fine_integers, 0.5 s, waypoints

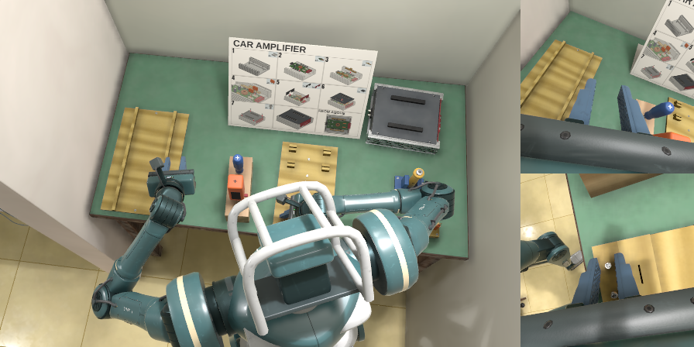R 286 -79 34, 20 42 -89, 90 -44 0, 20. L 462 163 293, 78 -22 -58, -27 -96 1, 30. Base. Camera -94 101 1539, 34 -10 -93, -33 -94 -2
28594,-7885,3419,-23997,-14961,-5851,2005,46218,16256,29315,26596,-3605,13675,2960,0,0,0

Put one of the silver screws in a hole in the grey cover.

28574,-7861,2610,-23988,-14962,-5865,2005,46224,16257,29321,26596,-3607,13681,2960,5,27,2
